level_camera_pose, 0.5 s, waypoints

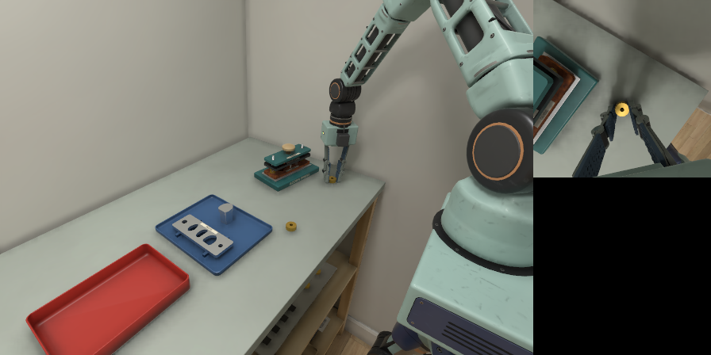R 223 490 826, 0 100 -1, 100 0 10, 26. Base. Camera 514, 1 52 86, 100 -1 0
R556622457500600499600500510026 B500500500

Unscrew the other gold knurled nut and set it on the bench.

R556623457500600499600500510040
